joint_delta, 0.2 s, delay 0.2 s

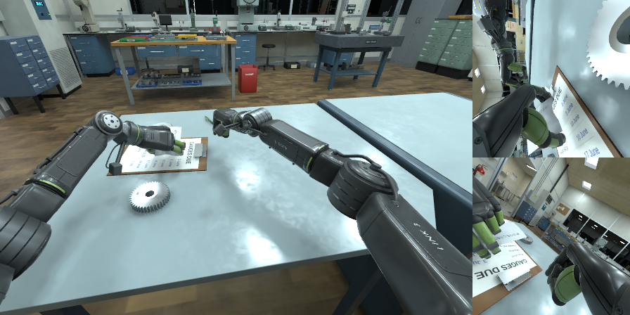R joints 83 15 -74 46 -110 26 -172, 782 -56 83, 47 28 -84, 77 34 54, 0, tips 21 44 81, 17 48 124, 6 43 75, -10 40 66, -22 39 60. L joints 79 16 -54 40 92 -58 -99, 742 113 46, 67 -6 -74, 8 100 0, 67, tips 15 -5 124, 24 -89 125, 6 -86 125, -10 -41 64, -22 -39 59. Torso joints 183. Camera 111 -15 431, 81 -14 -56, -17 -99 0

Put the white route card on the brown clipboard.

R500500500500500500500501t500500500i500500501m499500501r500500500l500500500 L502455518396512511418498t500499500i500501500m500500500r500500500l500500500
